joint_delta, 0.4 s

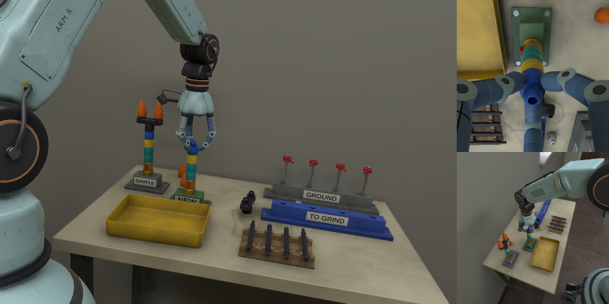R joints 22 25 97 3 52 8, 473 -186 180, 2 0 -100, 86 -51 2, 18, tips 0 -17 145, 14 8 145, -15 9 144. Torso joints 304. Base. Camera -429 -356 469, 95 8 -31, 11 -99 10

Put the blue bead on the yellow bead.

R500498499500505500494t500522488i473484480m527484481 B500500500
